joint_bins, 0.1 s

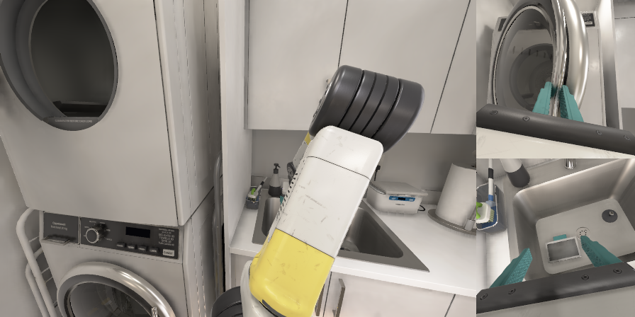R joints -63 -14 -113 118 136 -18 28, 385 -632 1048, 38 -43 -82, -75 -66 0, 96. L joints 0 -35 -43 119 86 78 63, 342 308 1516, 73 -56 40, -52 -83 -21, 18. Head -32 15. Camera -60 -50 1450, 81 -52 -27, -53 -85 0

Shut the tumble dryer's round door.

128 128 128 128 128 128 128 222 132 123 142 135 131 119 125 1 128 128
